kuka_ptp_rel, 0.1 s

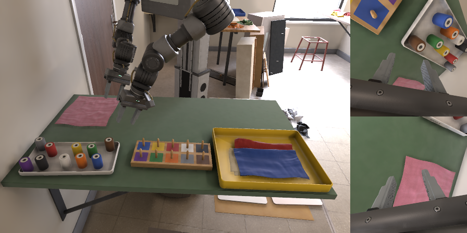R joints 28 -4 -62 83 17 -86 -28, 516 62 134, 46 3 -89, 85 -29 44, 50. L joints 79 39 -121 91 -27 -18 25, 583 262 134, 38 -22 -90, 85 -29 44, 50. Torso joints 944. Base. Camera 996 932 664, -60 -58 -55, -70 71 1

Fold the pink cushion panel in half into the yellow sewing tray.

R: PTP_REL {A1 -0.15, A2 0.10, A3 0.36, A4 0.10, A5 -0.13, A6 0.12, A7 -0.20}
L: PTP_REL {A1 0.07, A2 -0.30, A3 0.06, A4 -0.05, A5 -0.29, A6 -0.10, A7 0.27}
SET_base({forward 5.1, left -0.1, turn_left -1.47})
